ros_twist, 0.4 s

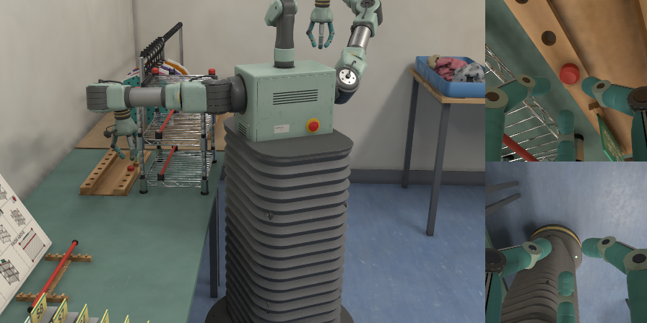R 520 -379 453, 0 0 -100, -82 -57 0, 36, tips 0 -26 147, 22 13 147, -23 13 147. L 473 426 88, -1 -10 -99, 39 92 -10, 36, tips 0 26 147, 22 -13 146, -22 -13 146. Base. Camera -1642 746 850, 88 -32 -35, -34 -94 0

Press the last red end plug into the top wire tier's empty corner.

right_twist: {linear: {x: 0.000, y: 0.000, z: 0.000}, angular: {x: 0.00, y: 0.00, z: 0.00}}
right_gripper: {position: 0.036}
right_thumb: {thumb_x: 0.000, thumb_y: 0.000, thumb_z: 0.000}
right_index: {index_x: 0.000, index_y: 0.000, index_z: 0.000}
right_middle: {middle_x: 0.000, middle_y: 0.000, middle_z: 0.000}
left_twist: {linear: {x: 0.000, y: -0.002, z: -0.003}, angular: {x: 0.00, y: 0.01, z: 0.00}}
left_gripper: {position: 0.036}
left_thumb: {thumb_x: 0.000, thumb_y: 0.000, thumb_z: 0.000}
left_index: {index_x: 0.000, index_y: 0.000, index_z: 0.000}
left_middle: {middle_x: 0.000, middle_y: 0.000, middle_z: 0.000}
cmd_vel: {linear: {x: 0.000, y: 0.000}, angular: {z: 0.000}}
